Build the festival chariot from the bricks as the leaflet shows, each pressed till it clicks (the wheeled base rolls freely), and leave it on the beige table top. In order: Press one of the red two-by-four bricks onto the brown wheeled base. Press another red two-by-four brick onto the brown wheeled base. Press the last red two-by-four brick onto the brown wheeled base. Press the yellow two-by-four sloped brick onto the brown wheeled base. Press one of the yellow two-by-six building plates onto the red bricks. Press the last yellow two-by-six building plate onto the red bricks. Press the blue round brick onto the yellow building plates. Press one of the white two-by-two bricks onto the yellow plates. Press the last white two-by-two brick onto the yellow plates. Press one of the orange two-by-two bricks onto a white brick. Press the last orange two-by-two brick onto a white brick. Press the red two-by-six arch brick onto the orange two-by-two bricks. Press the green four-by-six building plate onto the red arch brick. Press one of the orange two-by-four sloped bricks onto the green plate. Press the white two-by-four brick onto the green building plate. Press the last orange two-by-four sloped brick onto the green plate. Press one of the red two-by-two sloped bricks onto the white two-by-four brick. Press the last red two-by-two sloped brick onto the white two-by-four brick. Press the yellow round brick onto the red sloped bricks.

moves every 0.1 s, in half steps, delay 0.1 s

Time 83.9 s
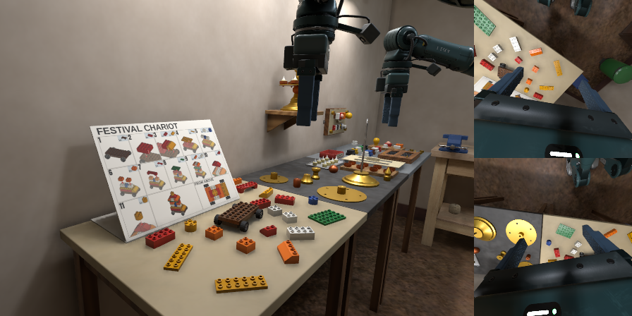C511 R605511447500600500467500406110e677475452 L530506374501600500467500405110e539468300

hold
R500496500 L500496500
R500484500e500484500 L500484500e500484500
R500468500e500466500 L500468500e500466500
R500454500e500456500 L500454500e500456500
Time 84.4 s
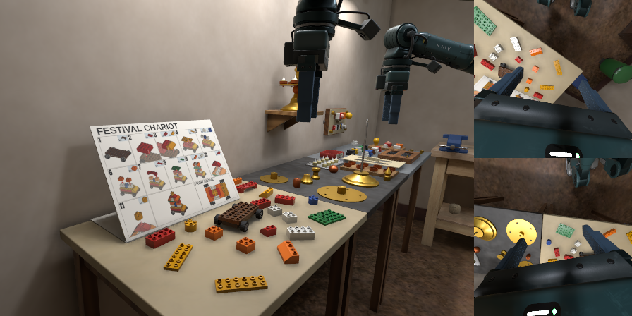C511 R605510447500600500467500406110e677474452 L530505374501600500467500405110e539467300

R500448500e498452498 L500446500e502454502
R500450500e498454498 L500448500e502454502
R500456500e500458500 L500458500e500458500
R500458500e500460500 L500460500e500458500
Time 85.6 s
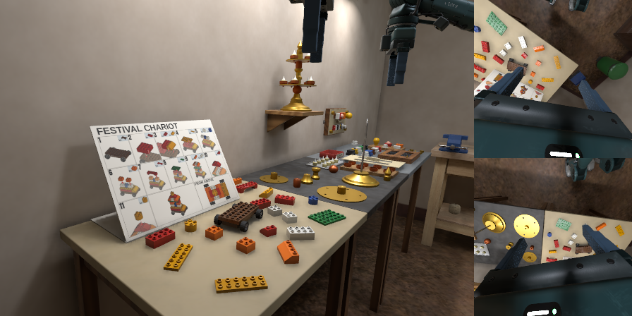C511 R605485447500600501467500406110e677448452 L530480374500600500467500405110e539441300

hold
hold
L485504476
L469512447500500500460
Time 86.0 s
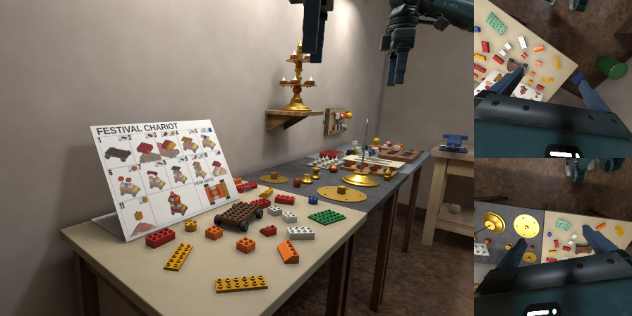C511 R605485447500600501467500406110e677448452 L530480374501600500467500405110e539442300

L449524418500500500460
L438530398500500500460
L431534387500500500465
L431534385e492526402
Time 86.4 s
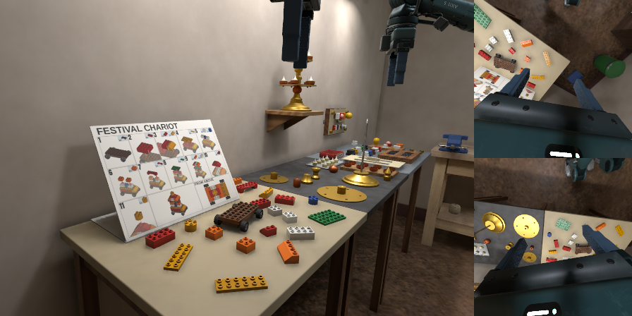C511 R605485447500600500467500406110e677448452 L520485358500600500467501405087e535445284

L431534387e499524409
L431532387e504526416
L429534387498502500500e509530421
L429534387e512530431
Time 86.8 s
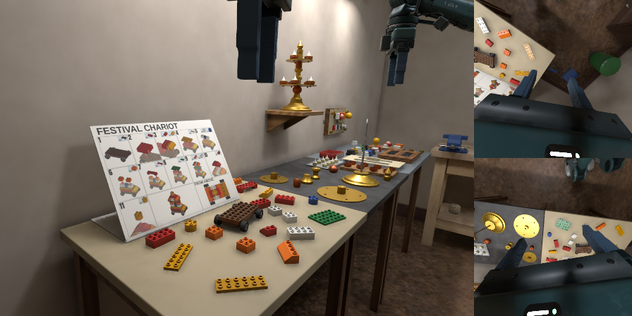C511 R605485447500600500467500406110e677448452 L505492333500600501467501406061e534452264

L433532391e513528439
L437530400e513524449
L451526420
L465518445
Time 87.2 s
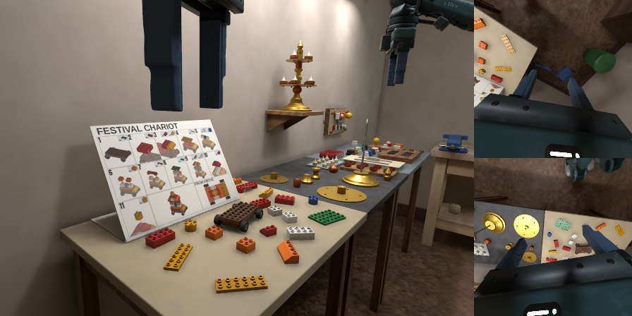C511 R605484447500600501467500406110e677448452 L490499309500600500466501406061e536458250

L482508471
hold
hold
hold
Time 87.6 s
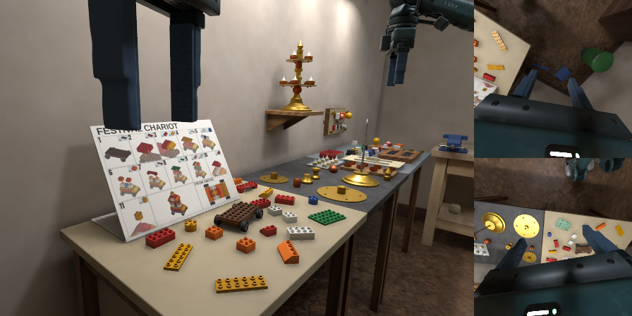C511 R605485447500600500467500406110e677448452 L485502301500600500466500406061e537460248

hold
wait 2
R498504502496502501500
R498508502492502503500
R495512503489504505500
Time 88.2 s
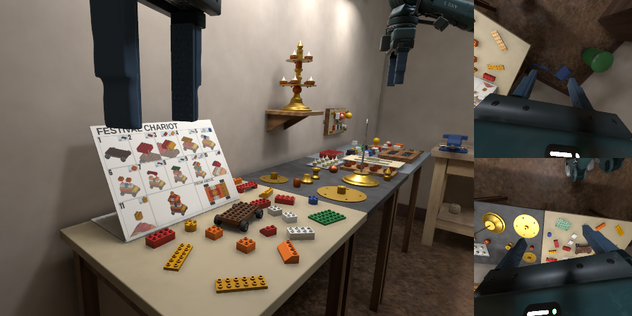C511 R605485447500600500467500406110e677449452 L485501301500600500466500406061e537459248

R492514503485506506500e498530512
R488518502481506505500e495540518
R484524502479504505500e493546519
R480528501477504507500e489548519
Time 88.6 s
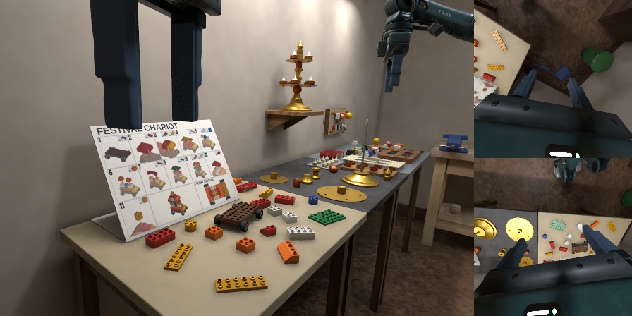C511 R603488448495599488463487408110e677455455 L485501301500600500466500406061e537459248

R474532496475504507500e485554520
R467532491473502506500e475556523 L500500500
R460534486471500504500e468558524
R454534479471498502500e456554524
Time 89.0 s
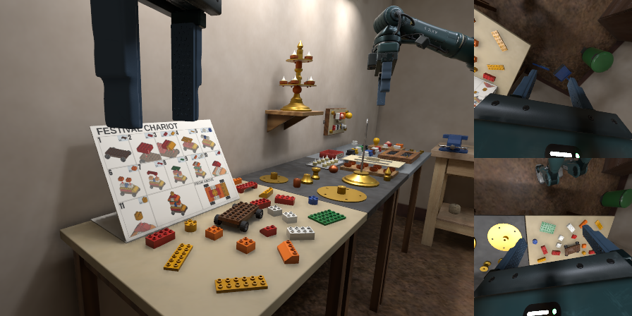C511 R597495447490595470462468413110e674467459 L485501302500600500466500406061e537460248

R447534472472496500500
R442532468472494498500e439548520 Le502500500
R437532461476492497500e431540518
R432524454480488495500e423526515
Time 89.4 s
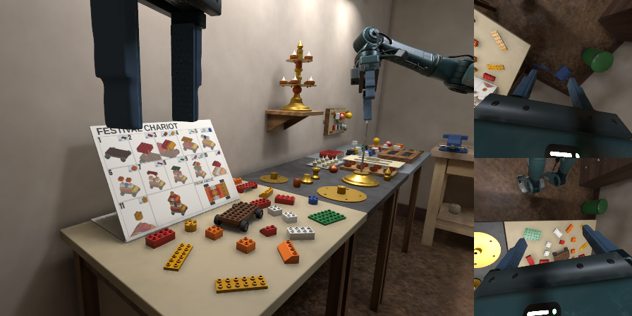C511 R586502442491586449465450421110e662478464 L485502302500600500466500406061e537460248

R432524450485486492500e416516510
R435518446489486490500e410504505
R437516445495486489500e413496500
R441512447501486490500e408480495
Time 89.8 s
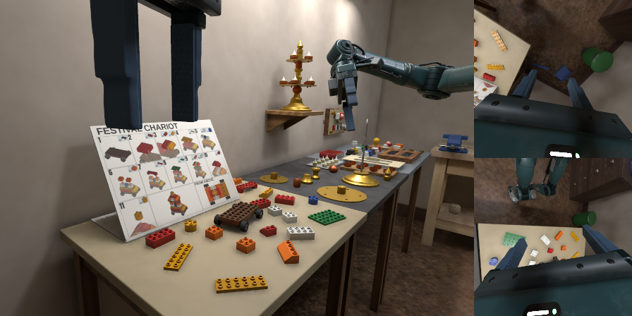C511 R571507431502579439469442424110e643482466 L485502302500600500467500406061e537460248

R445510450508486489500e411470489
R448508456512488488500e416460482 Le500498500
R453506463518490488500e421448477
R459502474522492489500e433446474
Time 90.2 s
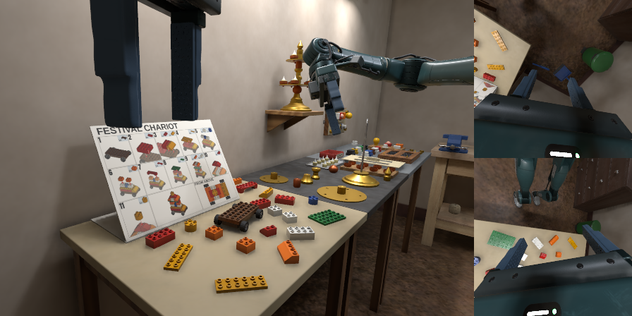C511 R559509420515581443472448419110e624476464 L485501302500600500466500406061e537459248

R464498483523496491500e438438469
R467496491525498491500e448436466
R470492500529500494500e455438463
R473488506529500496500e465436463
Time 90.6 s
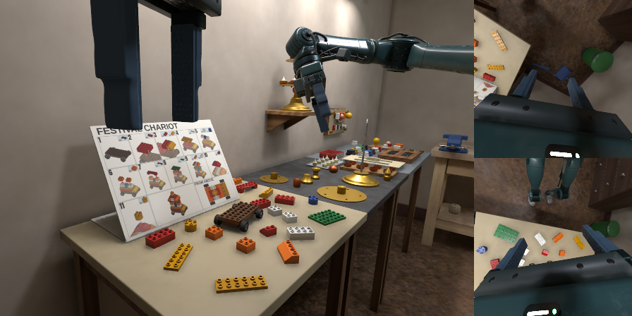C511 R550509416524588459472466410110e610463457 L485502302500600500466500406061e537459248

R476486511527502498500e471442464
R478484515526504500500e478448467
R481484518524504499500e486456470
R485482518520504501500e488460472
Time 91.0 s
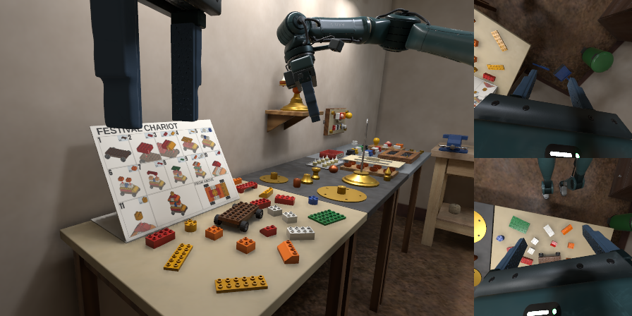C511 R545506417526593475471483406110e603450449 L485501301500600500466500406061e537459248

R488482516516504500500e493466475
R490484513514504502500e495474481
R495490509510502501500e498482488
R497496506506502501500
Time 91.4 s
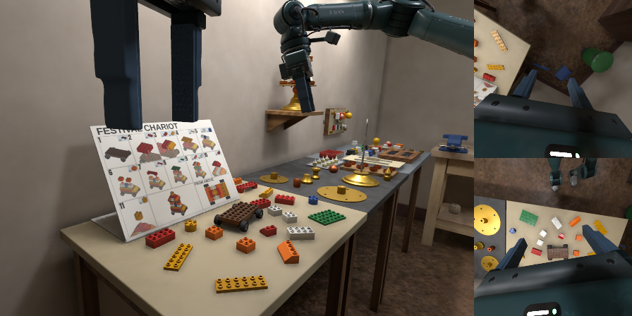C511 R542502421525596489467498406110e601443444 L485502301500600500466500406061e537459248

hold
R500500500
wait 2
B501500499
B508499493
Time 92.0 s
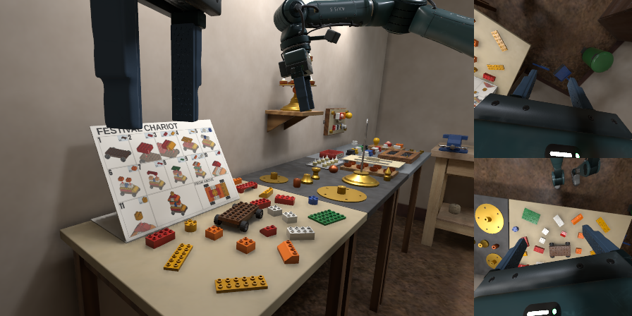C511 R542501422524597492466500406110e601442443 L485501302500600500466500406061e537459248

B520497483
B533495472
B545493462
B553491454
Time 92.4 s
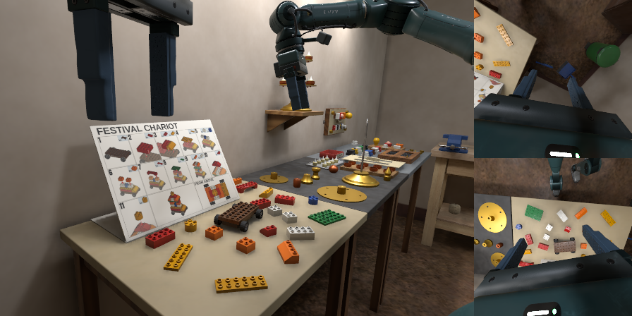C511 R540501430523597491462500407110e600442448 L477501312500600500462500407061e527459256

B559490449
B561490447
B561490448
B557490451
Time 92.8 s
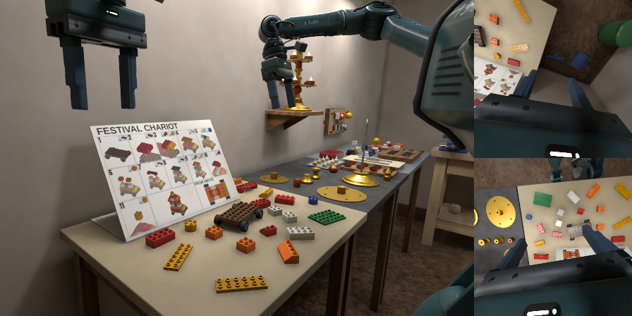C511 R533501460522597486447500415110e596442465 L452502354500600500447500415061e495459286

B550491457
B540493465
B529495474
B516498486
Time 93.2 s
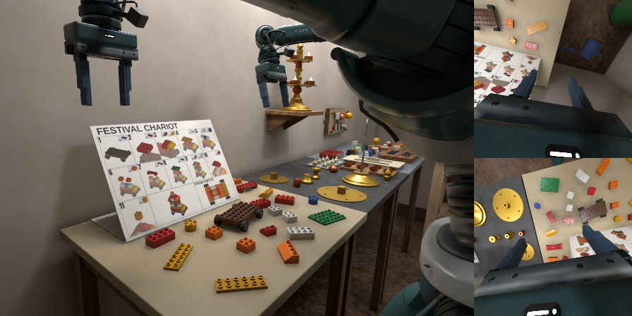C511 R532502482520597484437500422110e595442481 L438502387500600499437500422061e471459316

hold
hold
hold
hold
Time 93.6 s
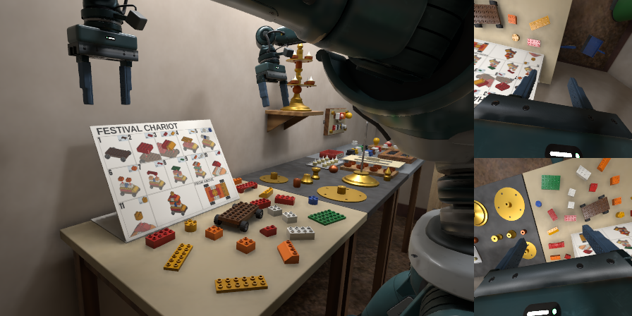C511 R532501484520597484436500423110e595442483 L437501390500600500436500423061e467459322

hold
hold
hold
R493494507504526503500 L509522507
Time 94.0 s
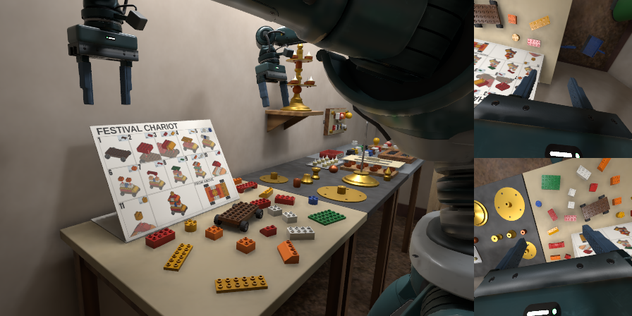C511 R532501484520597484436500423110e595442483 L437501391500600500436500423061e467459322

R484492516507552505468 L520550517500500500516
R481492518511576508500e519506509 L531582527500498500500
R481496518513590508500e527508512 L538604534
R483498518515598506500e523498505 L541616536500496500500
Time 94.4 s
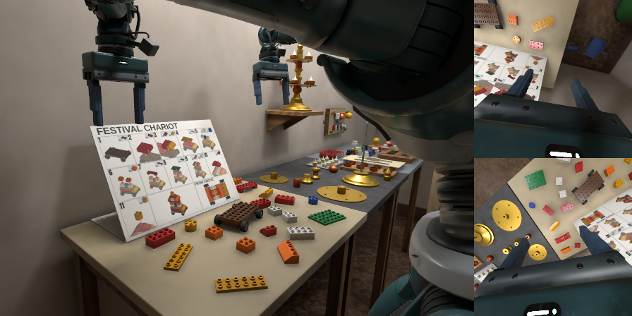C511 R529500487508598484410501457095e597442484 L442515395500600500437500423077e466463323

R483498520518600503500e516496502 L541620536
R485500518516598498500e504496499 L539620536502496500500
R487500520515596496500e496498497 L539618536502496500500
R487500520513582496500 L540618534500496498500
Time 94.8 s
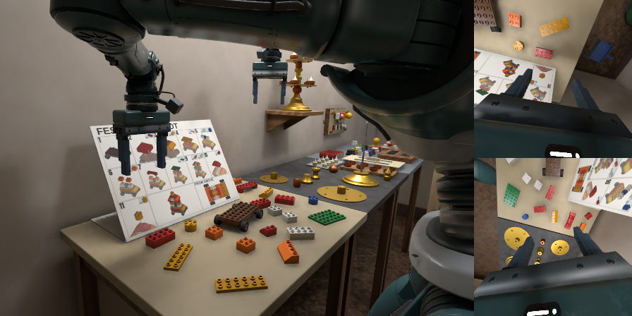C511 R525500491499600494404501529078e600442485 L451541403500600500439500421077e465472328

R489500519511566495500 L536614531
R492500513507538497500 L525596522500498500500
L514574512
L505546505
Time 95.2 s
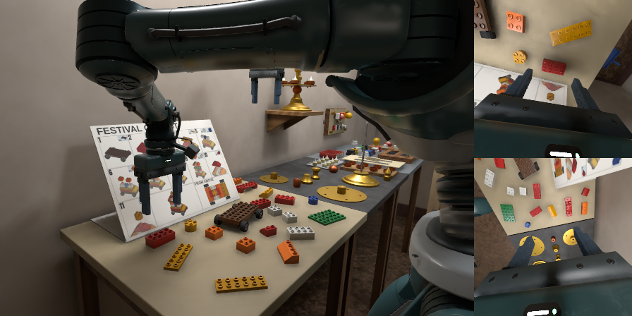C511 R523500495500600500423500564078e597440483 L457563408500600499440500420077e465483337

L500522500
R500500500500500500500 L498508500
hold
hold
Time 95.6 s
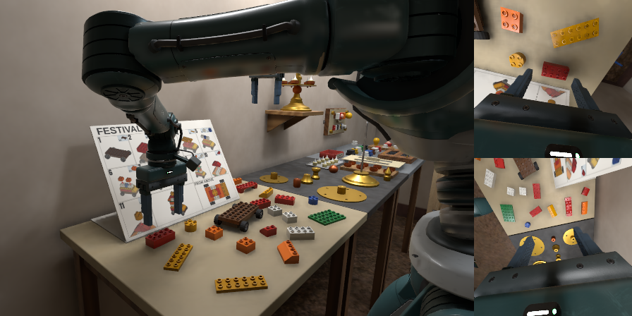C511 R523500495500600500423500564078e597440483 L458568409500600499440500420077e466486338

L500498500
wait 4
L500498498
hold
L500500500
hold
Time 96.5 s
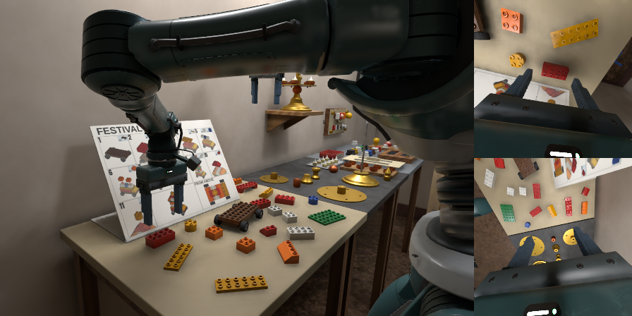C511 R523500495500600500423500564078e597440483 L458568409500600500440500420077e465486338

L496514499
L490536497
L489554494
L492558497
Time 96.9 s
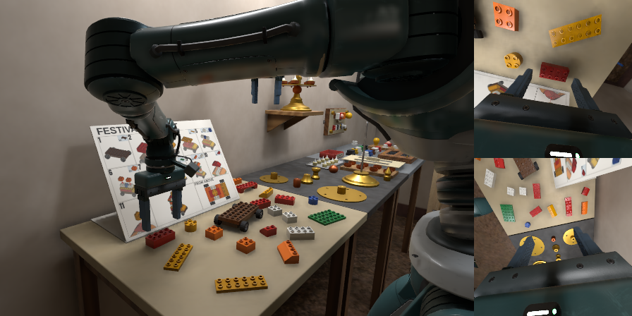C511 R523500495500600500423500564078e597440483 L456573408500600499440500420077e466488339

L498544500
L500522500
hold
hold
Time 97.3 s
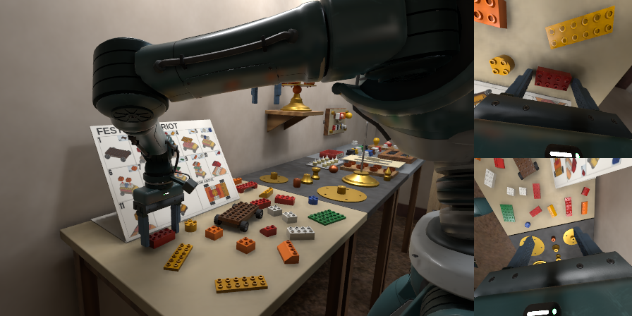C511 R523500495500600500423500564078e597440483 L456581408500600499440500420077e467493340

L500498500500500500460
L500498500500500500460
L500500500500500500460
L500500500500500500460
L500500500500500500490
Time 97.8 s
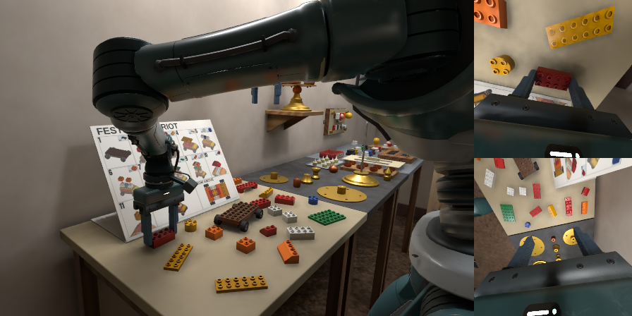C511 R523500495500600500423500564078e597440483 L456581408500600500440500420063e467493340

L500500500500500500490
L500500500500500500490
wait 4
L500474500
L507446505e493464491
L536434531
